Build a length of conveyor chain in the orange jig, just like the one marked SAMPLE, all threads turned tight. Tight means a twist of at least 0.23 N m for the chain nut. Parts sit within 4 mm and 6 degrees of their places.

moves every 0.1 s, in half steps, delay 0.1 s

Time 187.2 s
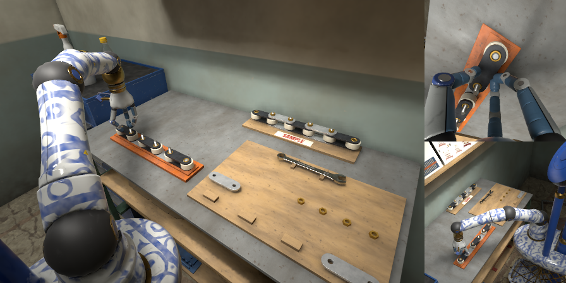C535 R405622458500600500563500578015t500463646i505502645m496501646e411545377

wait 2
R500500500t500493500i502502500m500501498
Rt500490500i505504501m494504501
Rt500487500
Rt500489500
Rt500500501
Rt500505501
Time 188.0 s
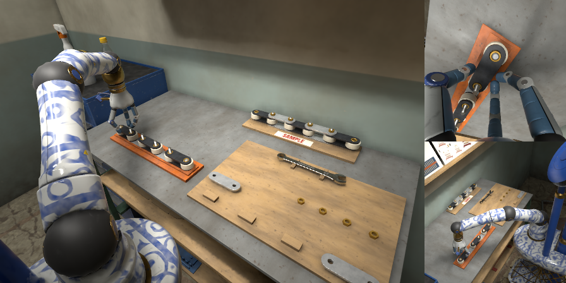C535 R405622458500600500563500578032t500451646i510505646m490505647e411545378

Rt500506501
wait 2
Rt500502500
Rt500503500
Rt500504499
R502496500
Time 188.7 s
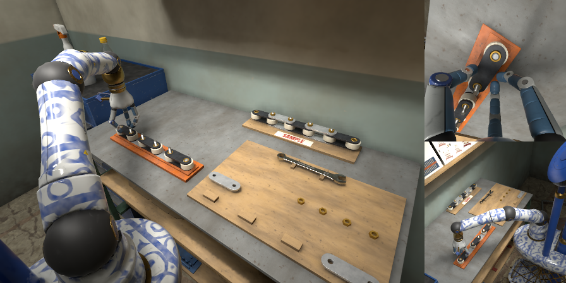C535 R405622458500600500563500578027t500458647i510505646m490505647e411545378

R506478497
R512460488t500499500
R533456468t500497501
R556462448
R572474433
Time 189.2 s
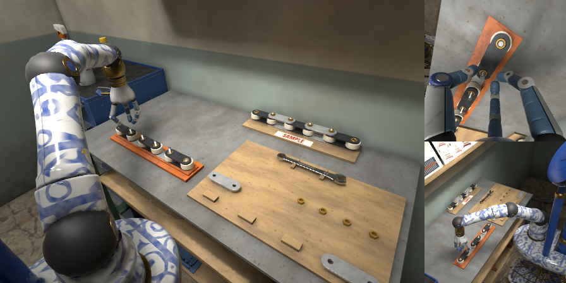C535 R413613451500600500563500578028t500458647i510505646m490505647e414535371

R577486428e521438444
R580494425
R580498425
R580500425
R580500425
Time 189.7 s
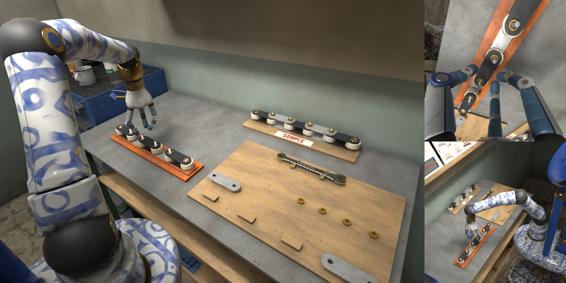C535 R432611434500600501563499578028t500457647i510505646m490505647e420522358

R580500425
R580500425
R580500425
R580500425
R579500427
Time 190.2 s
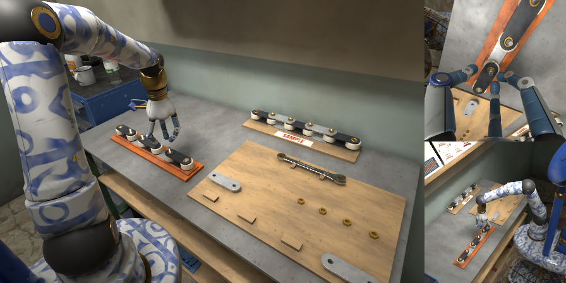C535 R457611411500600501563499578028t500457647i510505646m490505647e432512342

R579500427
R580500425
R580500425
R578500426498500500500
R578500426
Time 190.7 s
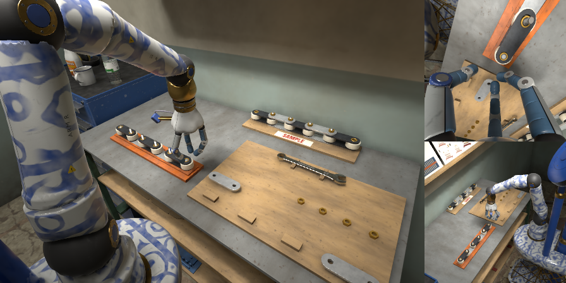C535 R479611391500600501563500578028t500457647i510505646m490505647e440508331

R579498427
R579498427e511498492
R581500427
R579500427
R580500425
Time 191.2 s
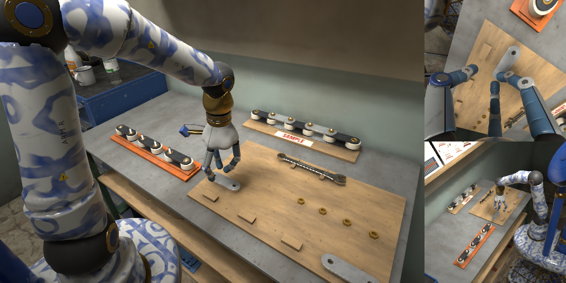C535 R501611371499600500563500578028t500457647i510505646m490505647e444508329

R580500425
R579498427
R579498427
R579500427499500496500
R581500427
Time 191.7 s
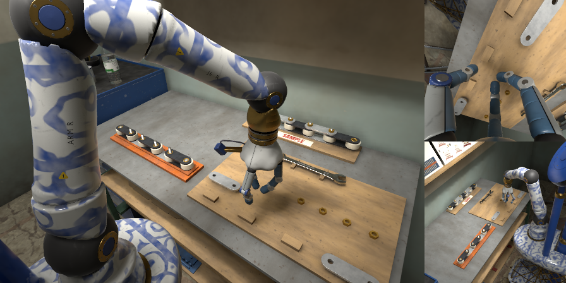C535 R523611351499600500563500578028t500457647i510505646m490505647e453511334

R581498427
R579498427498500498500e559526522
R578500426e564528517
R578504426e568532508
R579510427
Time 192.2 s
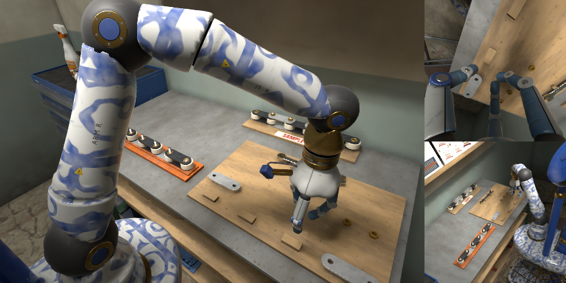C535 R545612331499600500563501578028t500457647i510505646m490505647e471518338

R575516430
R567528440
R553536452
R532536472
R514530489
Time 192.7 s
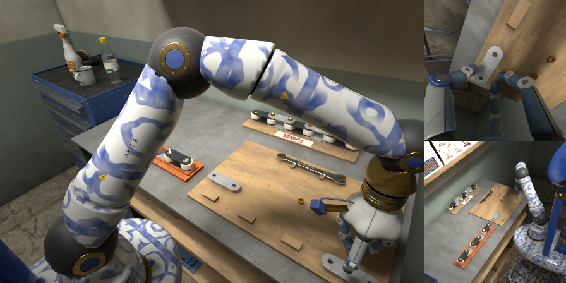C535 R561620316499600500563500578028t500457647i510505646m490505647e488528336

R504516497
R500504500
hold
hold
hold
hold
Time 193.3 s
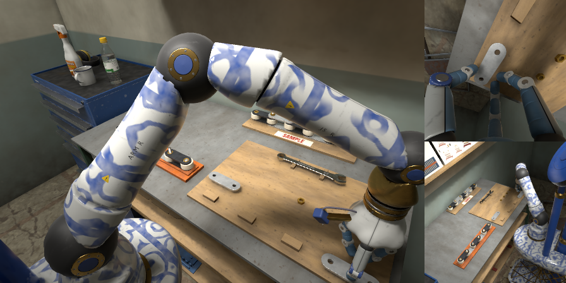C535 R562622316500600500563500578028t500457647i510505646m490505647e489529336

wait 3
R501516504
R503530506
R503530504
R500520500500502498500
R500510500
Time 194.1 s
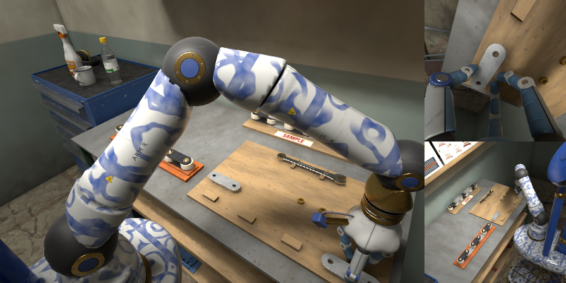C535 R562627317500600500563500578028t500457647i510505646m490505647e491531336

hold
R500500500
hold
Rt500503500i498499500m503499500
Rt500505500i496498500m505498500
Rt500505500i496498500
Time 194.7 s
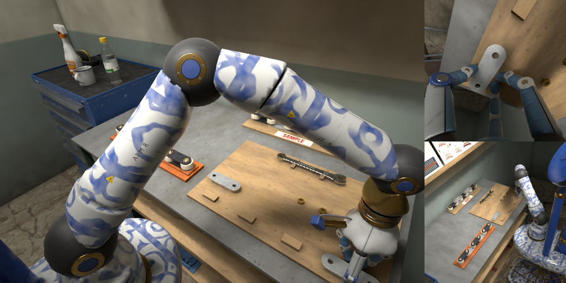C535 R562628317500600500563500577025t500459647i509505647m491505647e491531337

Rt500505500i496498500m505497500
Rt500506500i496498500
hold
Rt500506500
Rt500502499i497499498m504499498
Rt500510497i487493492m514493491
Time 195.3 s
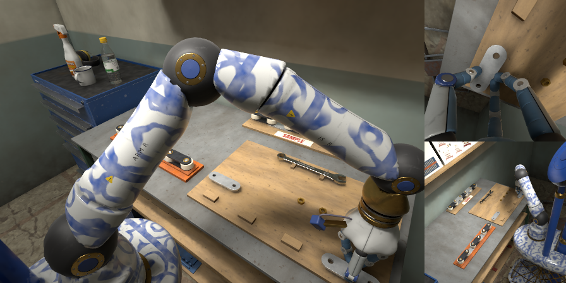C535 R562628317500600500563500577015t500465647i505503647m495503647e491531337

Rt500521492i475486480m526486479
Rt500531487i465481467m535480466
R500498500
R500486500
R498470502e490492504
R489448508
R477434520
R458438540
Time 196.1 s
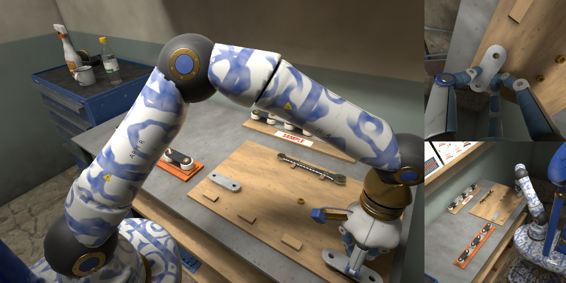C535 R561620318501600500563500577015t500465647i505503647m495502647e485526337

R441452557500500502500
R428470567
R423484572e426466509
R422494574e430470506
R422500574e435474497
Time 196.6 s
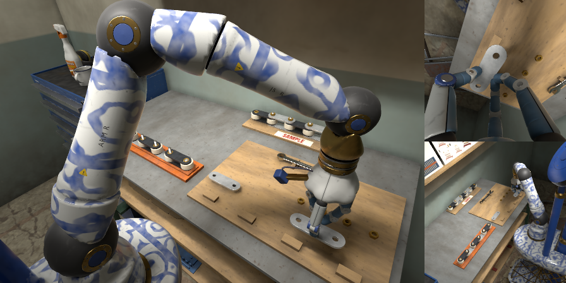C535 R543610335501600500563499577015t500465647i505502647m495502647e465515338

R422500574
R422500574
R422500574
R422500574501500504500
R423500572
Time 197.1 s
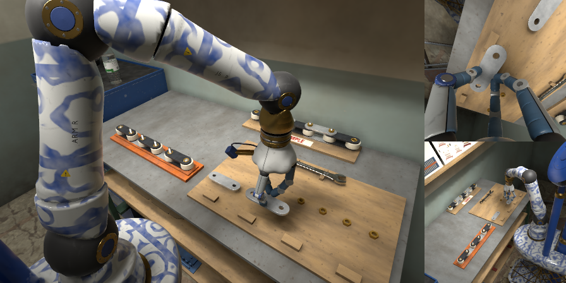C535 R521610355501600499563500577015t500465647i505502647m495502647e450510333

R423500572
R423498572
R422500574
R422500574
R423498572
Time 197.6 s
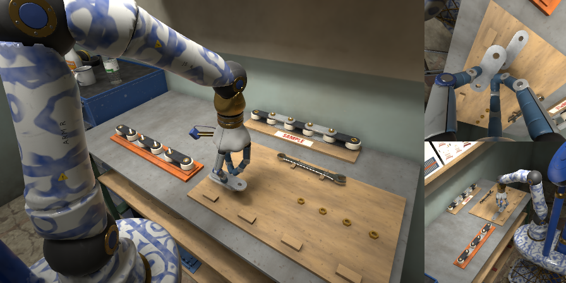C535 R499610375501600499563500577015t500465647i505502647m495502647e443508329

R423498572e478502516
R424500574e476504524
R424498574
R424498574
R424498574
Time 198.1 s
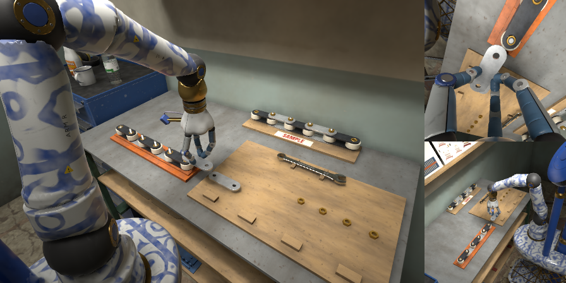C535 R478610394501600499563500577015t500465647i505502647m495502647e437509336

R424500574
R423500572
R425500570
R434502564e468520540
R445506556
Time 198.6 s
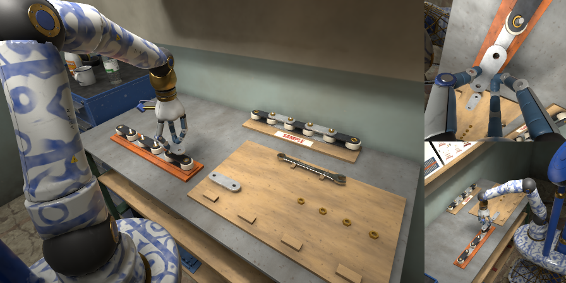C535 R456611414501600499563500577015t500465647i505502647m495502647e429514346

R462512539
R479514522
R491508508
hold
R502500500
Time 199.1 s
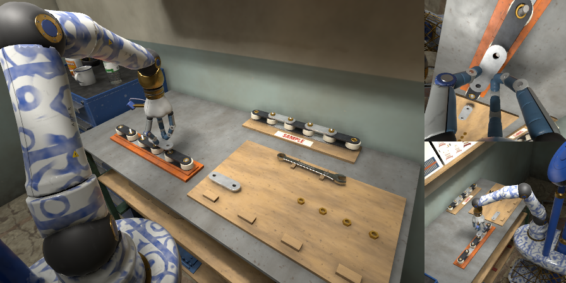C535 R448614421501600499563500577015t500465647i505502647m495502647e426516351

hold
hold
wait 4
R500502502
R503506506
R503508504
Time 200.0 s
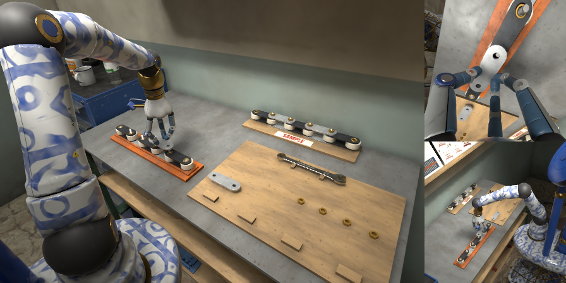C535 R449614422500600500563500577015t500465647i505502647m495502647e426517352

R502506502
R500504500
R500504500
hold
hold
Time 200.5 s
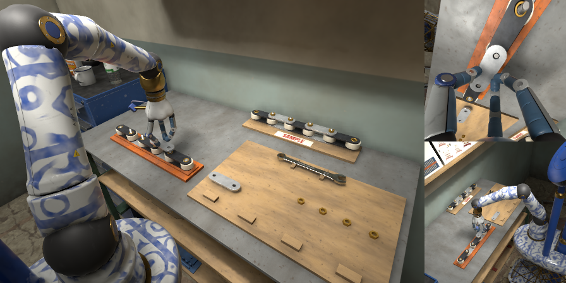C535 R449616422500600500563500577015t500465647i505503647m495502647e426518353

hold
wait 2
R500508500
R500516500
R500516500
R500512498
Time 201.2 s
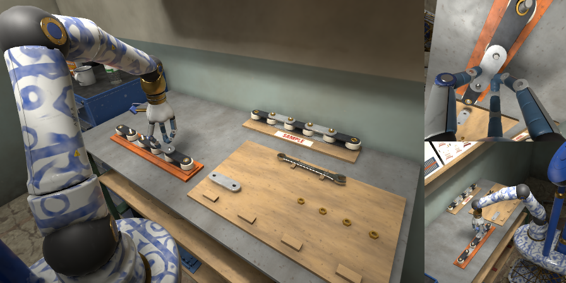C535 R449619422500600500563500577015t500465647i505503647m495502647e426518354

R500506498
hold
R500500500
hold
Rt500510497i481489485m520489484
Rt500485500i505503500m495503500
Rt500480499
Rt500480499
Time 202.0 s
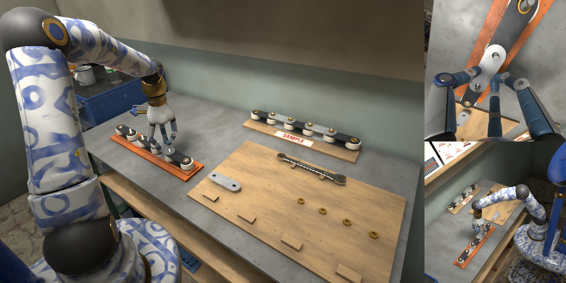C535 R449620422500600500563500577025t500454647i508503646m493503646e426518354

Rt500491499
Rt500506500
Rt500511501
Rt500510501
hold
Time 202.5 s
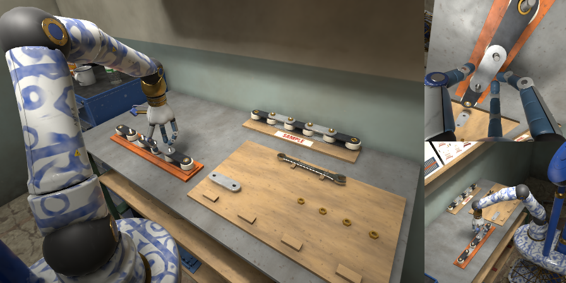C535 R449620422500600500563500577029t500455647i510505647m490505647e426518354

hold
hold
R505482495
R514464489
R538462473
R562470459
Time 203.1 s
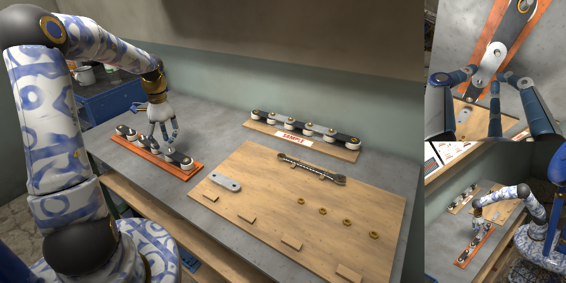C535 R451615420500600500563500578028t500457647i510505647m490505647e428516350

R576480448
R581488443
R583496441
R585500441
R583504441e521496490
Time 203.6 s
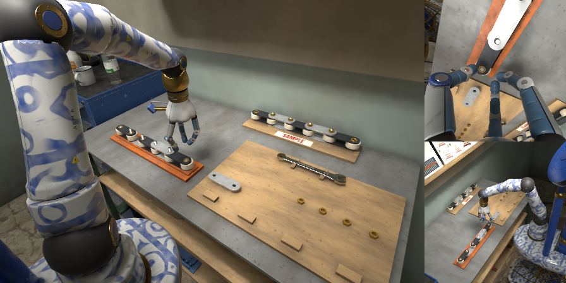C535 R473611406500600500563500577028t500457647i510505647m490505647e437512342

R583508441e520500497
R581514443
R580522446
R565532454
R549538467
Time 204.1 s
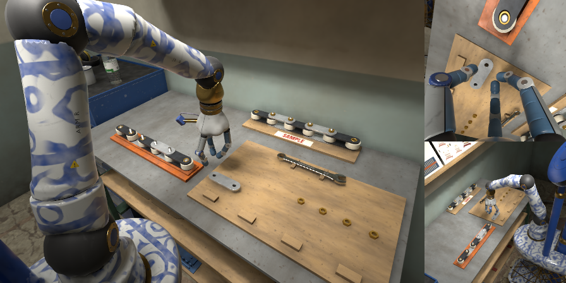C535 R496615391499600500563501577028t500457647i510505647m490505647e444513344

R529536481
R513528492
R504514497
R500504500
hold
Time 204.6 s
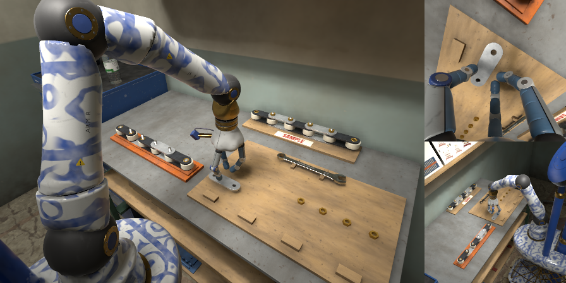C535 R501623387500600500563501578028t500457647i510505647m490505647e446515347

hold
hold
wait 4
R499512496
R497522492
R499522494
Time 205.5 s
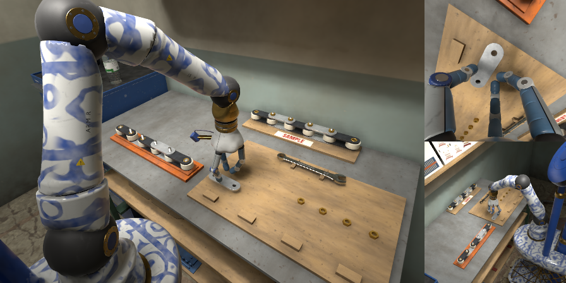C535 R501625386500600500563500577028t500457647i510505647m490505647e447515348

R500518498
hold
R500502500
hold
hold
Rt500503500i497499500m503498500
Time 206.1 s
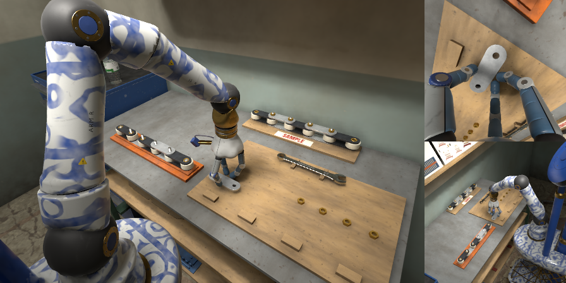C535 R501628386500600500563500577028t500457647i510505647m490505647e447516349

Rt500505500i495497500m505497500
Rt500501500m505497500
Rt500501500i498499499m502499499
Rt500508498i491495494m509495494
Ri492496495
Ri492496495
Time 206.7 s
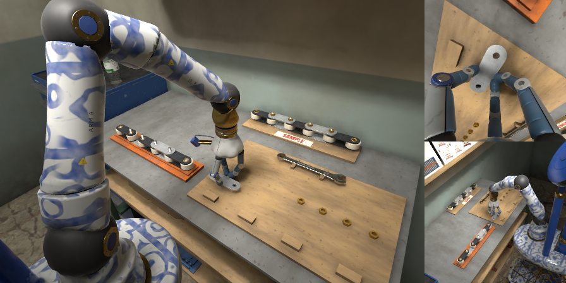C535 R501628386500600500563500577017t500463646i506502646m494502646e447516349

Rt500504499i491496495m510496495
Rt500505499i490495494m511495494
Rt500506499i489495494m512494493
R500498500t500507499i488494493m513494492
R500488500t500508498i487494492m514493491
R498472500t500509498i486493491
R491452506t500510497i485493490m515492490
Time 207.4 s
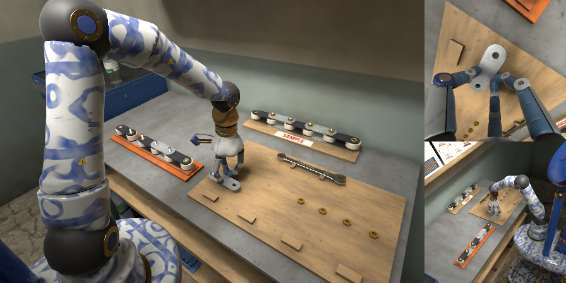C535 R501625386500600500563500578016t500463646i506502646m495502646e447515347

R480438514t500511497i484492489m516492489
R458440530t500512497i483492489m517491488
R439450547t500513496i482491487m518491487
R427468557t500514496i481491487m519490486e469496495
R423482560t500515495i480490486m520490485e469502507
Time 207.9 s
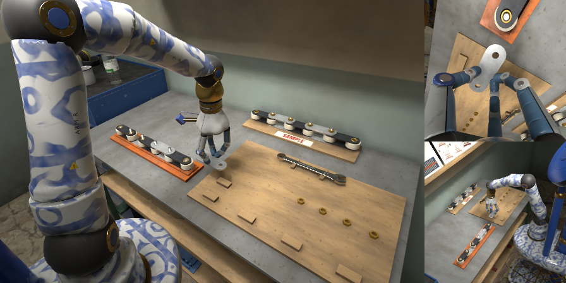C535 R488611396501600500563500577016t500463646i505502646m495501646e440511341

R419494561t500516495i479490485m521489484
R419498561t500517495i479489484m522489484
R419498561t500518494i478489483m523488482
R421498560i477488482m524488481
R421498560t500519493i476488481m525487480
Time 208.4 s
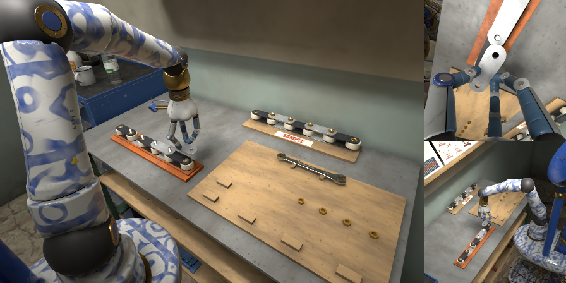C535 R465610412501600499563500577015t500463646i505502646m495501646e433513346

R420500563t500520493i475487480m525487479
R420500563t500521493i474487479m526486478
R419498561t500522492i474486478m527486477e465522532
R421498560t500523492i473485477m528485476e463526535
R421498560i472485476m529485475e468528536
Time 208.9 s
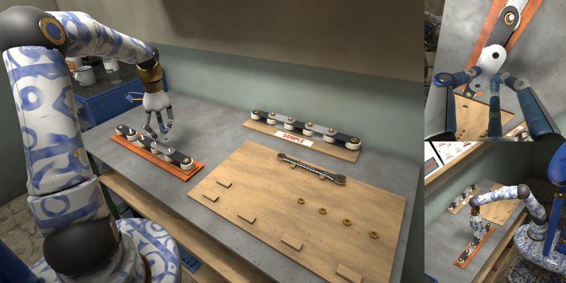C535 R443610429501600499563500577015t500464646i505502646m495502646e424520355

R421500560t500524491i471485475m529484474e470530536
R421500560t500525491i471484474m530484473e470534538
R432504552t500526490i470484472m531483472e474536535
R443508544t500527489i469483471m531483470
R462512529i468483470m532483469
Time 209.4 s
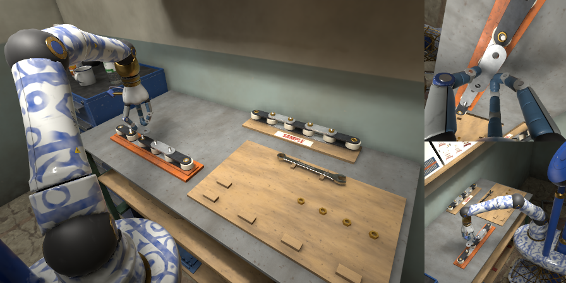C535 R423611444500600499564501577015t500464646i505502646m495502646e416529365

R480514516
R493508505
R498502502
hold
hold
hold
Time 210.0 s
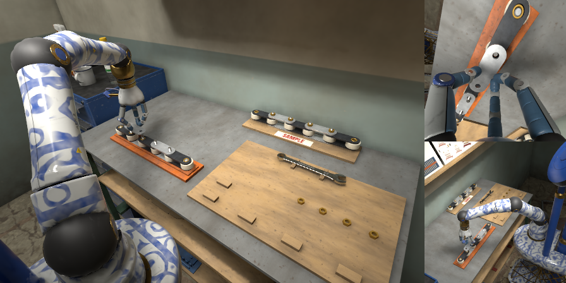C535 R420614446500600500563500577015t500464646i505502646m495502646e415531367

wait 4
R500504498
R502510498
R500510500
R500506500
R500504500
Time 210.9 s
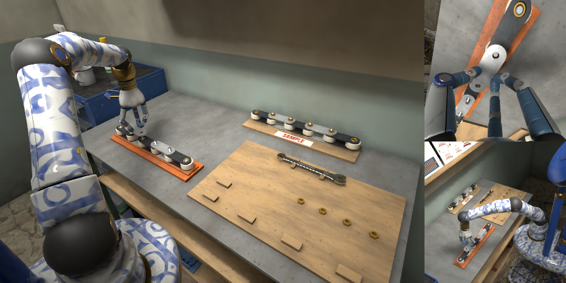C535 R420616446500600500563500577015t500464646i505502646m495502646e415532367

R500504498
hold
hold
hold
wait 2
R502508500
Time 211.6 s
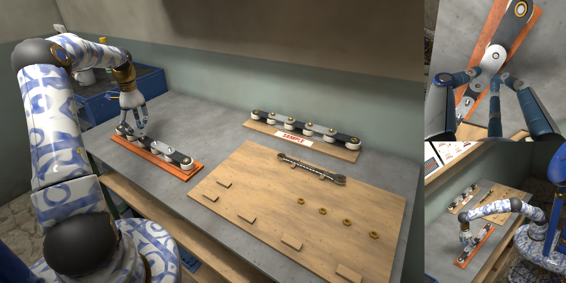C535 R420617446500600500563500577015t500464646i505502646m495502646e414532367

R502516500
R500516500
R500512500
R500506500
hold
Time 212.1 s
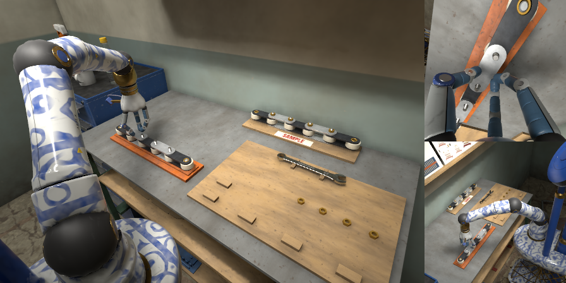C535 R420620446500600500564500577015t500464646i505502646m495502646e414533368

Rt500527489
hold
Rt500506498i484491487m517491486
Rt500488500i505504501m495504501
Rt500484499
Rt500481499
Rt500493500
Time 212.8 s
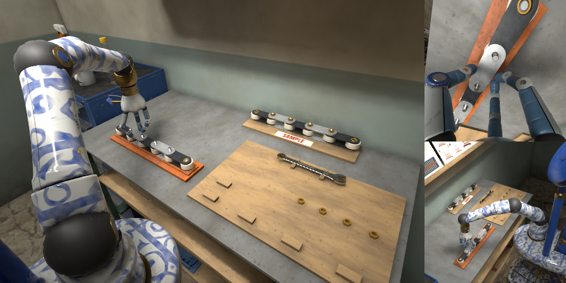C535 R420620446500600500563500577031t500449645i509505646m491505647e414533368

R500500500t500505501
Rt500510502
Rt500508501
hold
Rt500502500
